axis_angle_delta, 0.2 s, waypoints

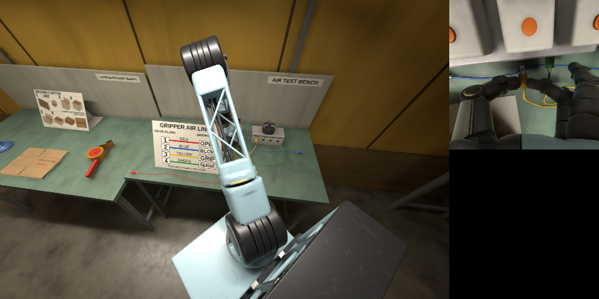R 622 -372 865, 0 -18 -98, -81 -58 11, 8, tips 0 -18 158, 30 94 176, 0 13 159, -30 95 177. Base. Camera 1 155 1709, 52 -41 -75, -62 -78 0

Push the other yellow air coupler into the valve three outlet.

position: 0.0 0.0 0.1; rotation: -0.64 -0.77 -0.01 0.3; gripper: 0.0; thumb: 0.0 1.9 -1.1; middle: 0.0 -2.8 -1.9; ring: 0.0 0.0 0.0
base: 0.0 0.0 0.0
